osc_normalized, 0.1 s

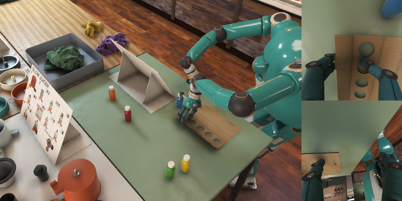R 400 65 24, -60 24 -76, -47 -88 9, 126, tips 0 -75 145, 12 74 147, -12 74 147. L 499 271 31, 16 21 -97, -60 -76 -26, 44, tips 0 28 144, 12 -34 147, -12 -34 147. Base. Camera 509 1200 1052, 13 -70 -70, -98 -19 1

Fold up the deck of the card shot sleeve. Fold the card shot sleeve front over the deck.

[0.000, 0.000, 0.000, 0.000, 0.000, 0.000, -0.85, 0.000, 0.000, 0.000, 0.000, 0.000, 0.000, 0.000, 0.000, 0.000, -0.028, -0.038, 0.006, 0.087, -0.073, -0.001, 0.62, 0.000, 0.000, 0.000, 0.000, 0.000, 0.000, 0.000, 0.000, 0.000, 0.000, 0.000, 0.000]
